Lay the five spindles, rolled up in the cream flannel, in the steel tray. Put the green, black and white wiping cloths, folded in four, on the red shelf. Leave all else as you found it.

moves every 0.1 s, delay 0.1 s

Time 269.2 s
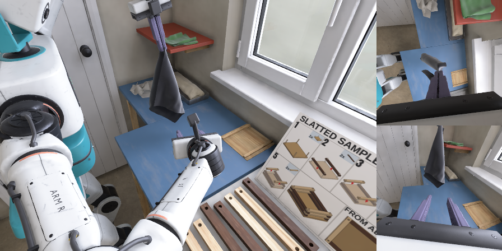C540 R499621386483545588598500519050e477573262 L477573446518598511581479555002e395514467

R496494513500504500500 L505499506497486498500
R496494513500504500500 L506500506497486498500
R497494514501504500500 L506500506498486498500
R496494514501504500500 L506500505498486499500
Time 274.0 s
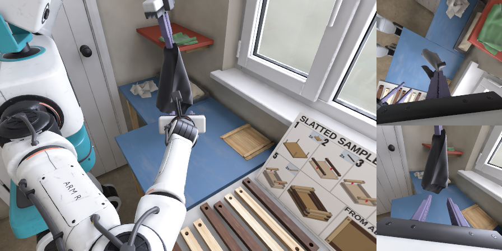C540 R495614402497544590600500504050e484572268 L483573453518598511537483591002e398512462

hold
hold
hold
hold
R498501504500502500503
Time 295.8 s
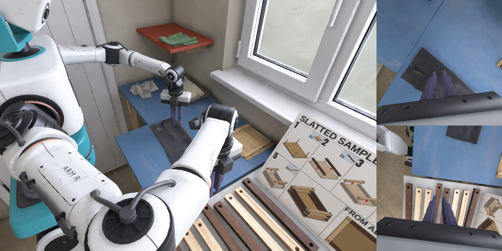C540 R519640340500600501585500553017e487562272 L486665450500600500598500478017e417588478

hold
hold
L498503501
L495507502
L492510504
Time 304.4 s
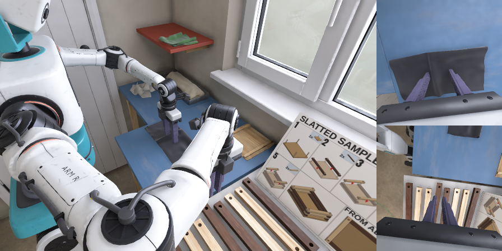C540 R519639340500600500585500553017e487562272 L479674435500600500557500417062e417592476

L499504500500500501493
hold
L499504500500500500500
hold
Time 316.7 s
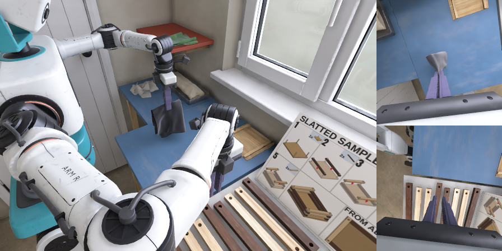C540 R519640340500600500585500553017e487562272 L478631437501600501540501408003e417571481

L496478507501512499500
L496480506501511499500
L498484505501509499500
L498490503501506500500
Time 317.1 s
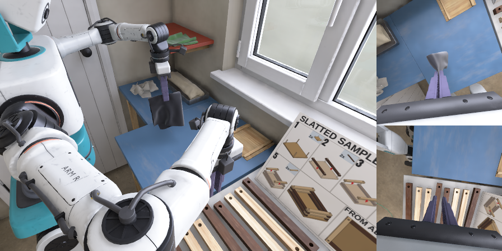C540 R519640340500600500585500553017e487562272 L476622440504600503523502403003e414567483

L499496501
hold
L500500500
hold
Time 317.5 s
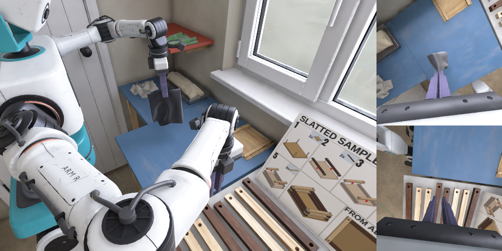C540 R519640340500600500585500553017e487562272 L475619441504600503518503402003e414565483

hold
hold
hold
hold
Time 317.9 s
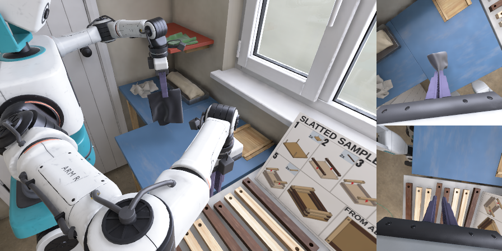C540 R519640340500600500585500553017e487562272 L475619441504600503518503402003e414565483

hold
hold
hold
hold
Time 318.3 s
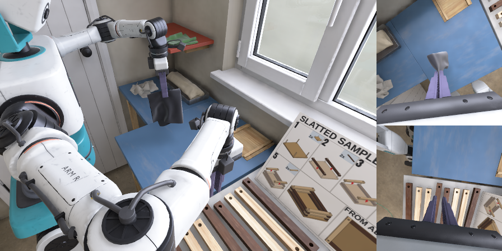C540 R519640340500600500585500553017e487562272 L475619441504600503518503402003e414565483

hold
hold
L500498501500501499500
L497492505501504498500
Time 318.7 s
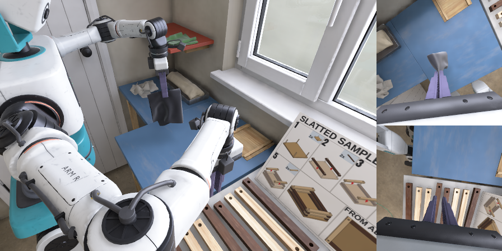C540 R519640340500600500585500553017e487562272 L475619441504600503518503402003e414565483

L494486511503507498500
L490479516505511497500
L488474519506513496500e480481512
L488472521506514496500e476474512
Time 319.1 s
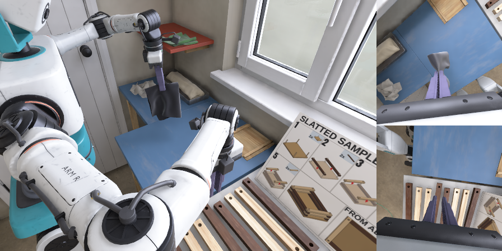C540 R519640340500600500585500553017e487562272 L473614445508599507508506400003e410563486

L488472521506514497500
L488472520506514496500
L488472520506514496500
L488472520506514496500
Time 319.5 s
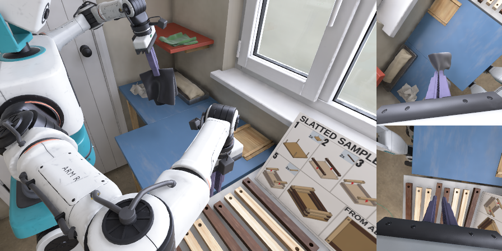C540 R519640340500600500585500553017e487562272 L467600455518597514485517403003e399554491

L488472520506514496500
L488473520506514496500e471485507
L488473521507513496500e469484506
L488473523507513496500e471491506
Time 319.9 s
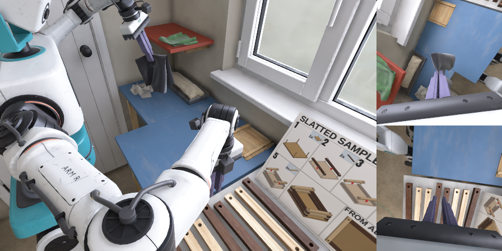C540 R519640340500600500585500553017e487562272 L461588464528594518466527410003e388549495

L488474527508512496500
L487475532510511496500
L486476535511511495500
L486477536511511495500
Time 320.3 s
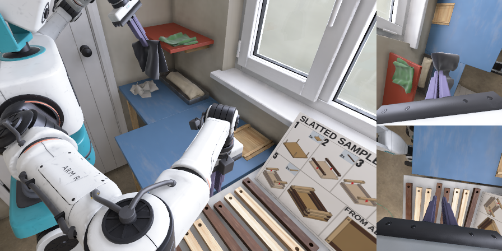C540 R519640340500600500585500553017e487562272 L456576477538589524453541422003e375547497

L486477537511510495500
L487476536511510496500
L487476536512510496500
L487477536512510495500
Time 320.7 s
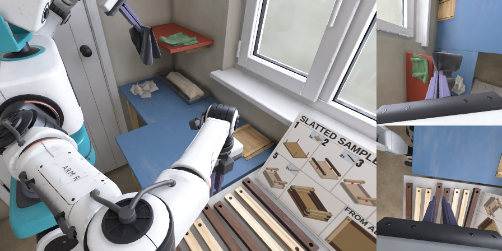C540 R519640340500600500585500553017e487562272 L449566493548582531445556438003e361551499

L487478537511510495500
L491481539509508495500
L496486541508505495500
L500490544508503494500
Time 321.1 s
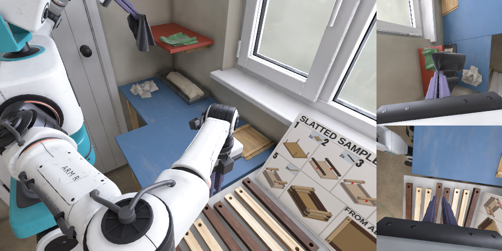C540 R519639340500600501585500553017e487562272 L444557509559573536443568455003e349555499

L502492545507502494500
L502492545506502495500
L502493544506502495500
L502494534505501495500
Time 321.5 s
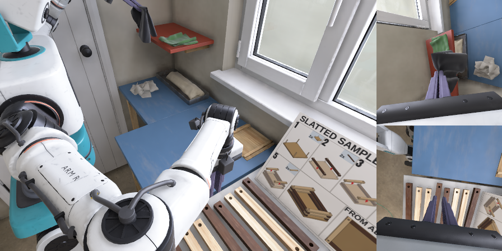C540 R519640340500600500585500553017e487562272 L445553529565564540447576464003e345559498

L501496522504500497500
L500498510
L500500503
L500500500500500499500
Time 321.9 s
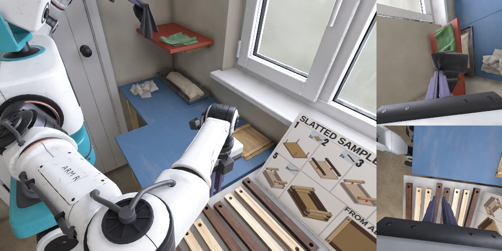C540 R519640340500600500585500553017e487562272 L445552537568560542449580468003e343560498

hold
hold
hold
hold
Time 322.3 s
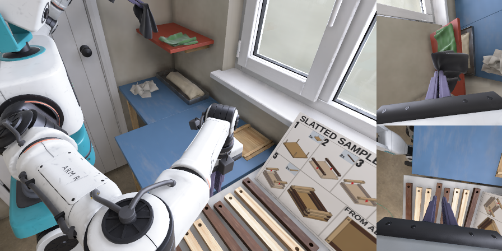C540 R519640340500600500585500553017e487562272 L445552537568560542450580468003e343561498

hold
hold
hold
hold
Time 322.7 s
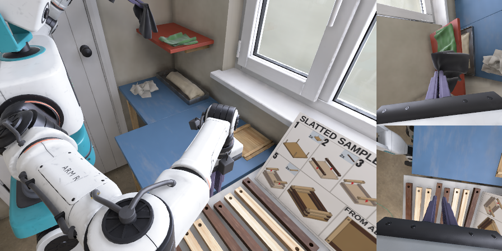C540 R519640340500600500585500553017e487562272 L445552537568560542450580468003e343561498

hold
hold
hold
hold
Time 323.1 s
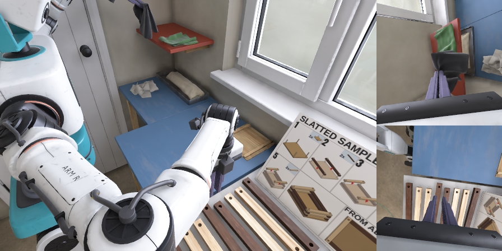C540 R519640340500600500585500553017e487562272 L445552537568560542450580468003e343561498

hold
hold
hold
L507500505
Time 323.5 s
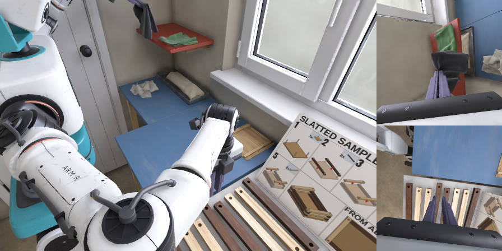C540 R519640340500600500585500553017e487562272 L445552537568560542450580468003e343561498

L514500511
L521501515501500499500
L525501518502500498500
L526500520
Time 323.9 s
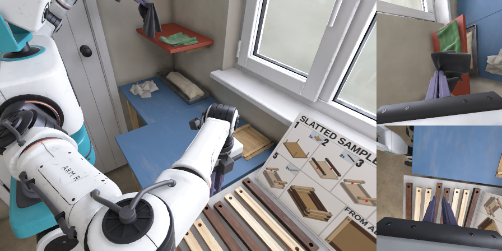C540 R519640340500600500585500553017e487562272 L452552542569559542450580468003e348560499

L526500520501500499500
L526500519502500498500e520493501
L526500519
L525499519
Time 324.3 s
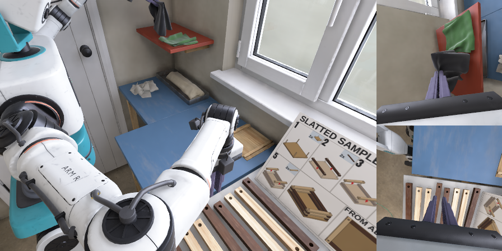C540 R519640340500600500585500553017e487562272 L463553551570558543451582469003e358557500

L526501519501500499500
L527502519
L527503518502499499500
L527504517
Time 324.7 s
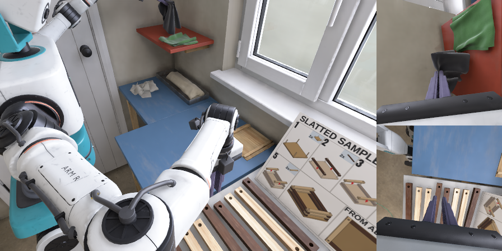C540 R519640340500600500585500553017e487562272 L475553559570557543452582470003e370555500

L527506516501500499500
L527506517
L526505516
L520503512
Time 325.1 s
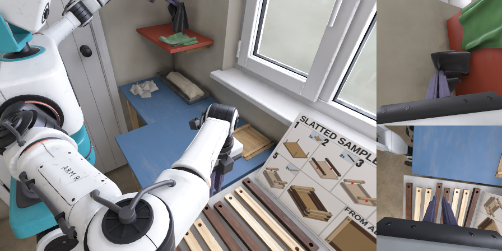C540 R519640340500600500585500553017e487562272 L485556566570556543452583470003e385553497

L513502508
L505504504
L499507500
L494510497
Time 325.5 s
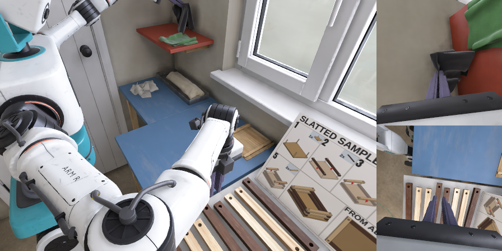C540 R519640340500600500585500553017e487562272 L491558570570556544452583471003e395550492

L492511495
L490510494
L488508493
L487507492
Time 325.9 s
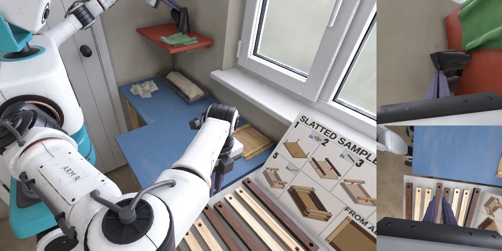C540 R519640340500600500585500553017e487562272 L488562568570556544453583471003e386555497

L487506492
L488505492
L488506492
L489508493500500499500
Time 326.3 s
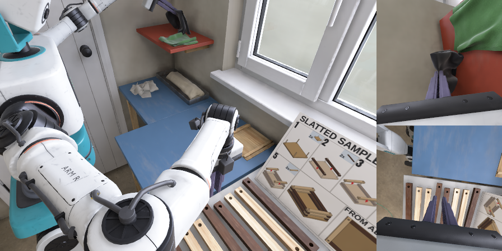C540 R519640340500600500585500553017e487562272 L482565564570556544453583471003e377559500

L490510494
L490511494
L490511494501501499500
L491511494
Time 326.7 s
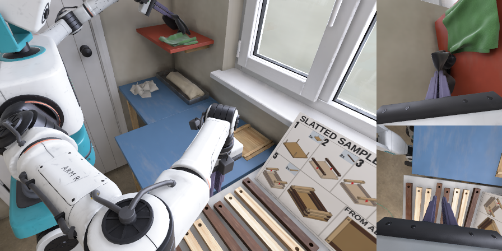C540 R519640340500600500585500553017e487562272 L478569561571555544453584471003e369562501

L491511495500500499500
L491511495500500499500
L490511494501500499500
L490511494
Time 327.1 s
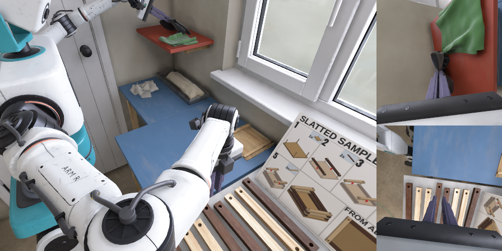C540 R519640340500600500585500553017e487562272 L474574559572553545455585472003e361565501

L490510494500501499500
L491511494500501499500
L491511494501500499500
L490511494501500499500
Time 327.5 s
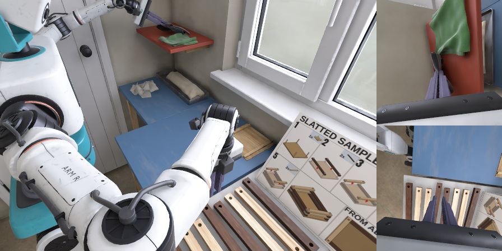C540 R519640340500600500585500553017e487562272 L470578556573552545456586473003e354568501

L490511494
L490510494500500499500
L490510494
L489510494
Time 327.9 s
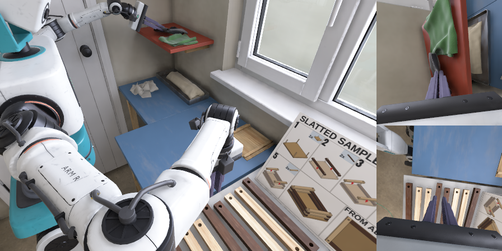C540 R519640340500600500585500553017e487562272 L465583554573550546457586473003e347569500

L489509494
L492506494
L495504496
hold
